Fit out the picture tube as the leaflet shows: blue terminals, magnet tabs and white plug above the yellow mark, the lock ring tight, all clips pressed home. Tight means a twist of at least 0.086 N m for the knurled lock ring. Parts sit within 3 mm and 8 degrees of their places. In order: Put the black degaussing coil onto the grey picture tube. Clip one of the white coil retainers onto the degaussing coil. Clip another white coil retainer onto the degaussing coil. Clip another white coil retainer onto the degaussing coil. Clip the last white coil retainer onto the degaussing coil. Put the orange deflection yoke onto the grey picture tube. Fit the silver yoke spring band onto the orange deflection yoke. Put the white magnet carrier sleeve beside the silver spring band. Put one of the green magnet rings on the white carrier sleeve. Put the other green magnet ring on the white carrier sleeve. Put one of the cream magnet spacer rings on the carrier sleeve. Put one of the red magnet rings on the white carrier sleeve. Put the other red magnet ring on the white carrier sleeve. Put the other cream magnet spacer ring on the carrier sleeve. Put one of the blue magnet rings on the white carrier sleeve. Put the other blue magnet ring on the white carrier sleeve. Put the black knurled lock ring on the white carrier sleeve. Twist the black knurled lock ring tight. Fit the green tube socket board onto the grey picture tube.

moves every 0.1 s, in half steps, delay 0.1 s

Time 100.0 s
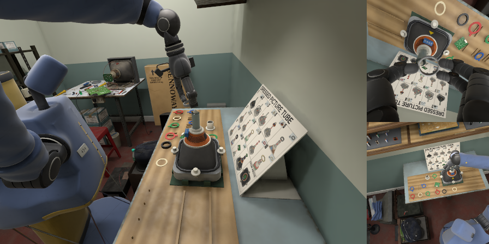C528 R506562394520598498478506597040t500469658i515532660m485530659e414479313

R517524485501500520500
R508532497501500520500
R503536499500500515500
R498536499500500511500
R497534501500500506500
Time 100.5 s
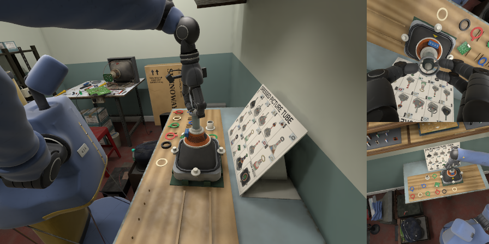C528 R509570390505600499477502597040t500469658i515532660m485530659e422482314

R497534503500500506500
R499534502500500504500e522514494
R499528502500500504500e516514492
R497522501501500503500e515512491
R497512503
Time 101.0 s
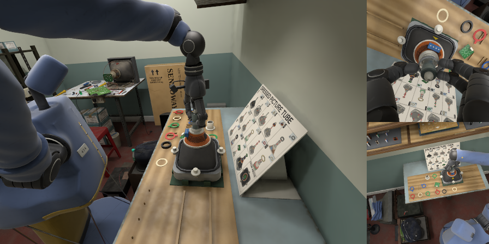C528 R509579390500600499477501597040t500469658i515532660m485530659e427485313

hold
R497496501
hold
hold
hold
hold
